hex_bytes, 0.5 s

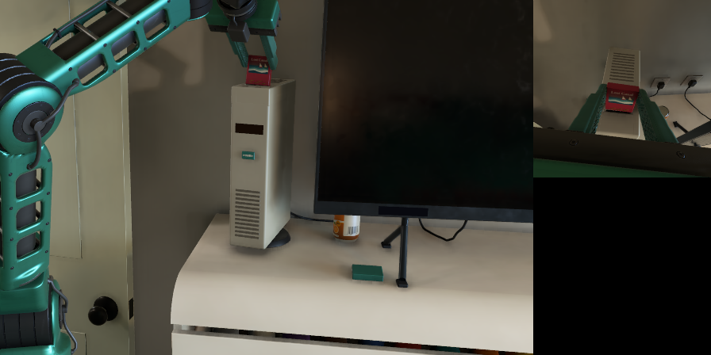R -13 74 1248, 21 60 77, 96 4 -29, 49. Camera 478, 1 25 97, 100 -3 0

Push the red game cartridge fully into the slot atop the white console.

7907E17F27CC95B7B5B10
